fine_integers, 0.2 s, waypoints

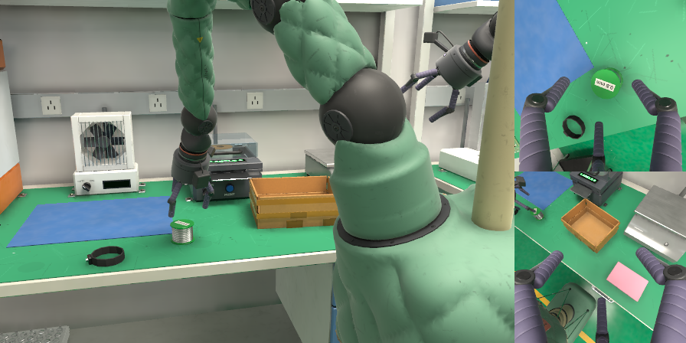R 414 -134 347, 61 44 -66, 78 -48 40, 102. L 512 406 101, 39 14 -91, -7 -98 -19, 91. Camera -550 461 463, 94 -21 -26, -22 -98 0
41356,-13447,34675,-23614,-15813,-12778,10193,51154,40579,10059,-29107,1612,-5819,9101

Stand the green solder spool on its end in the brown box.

41295,-13462,34702,-23606,-15802,-12801,10200,51253,40549,9130,-28997,1245,-5443,9100
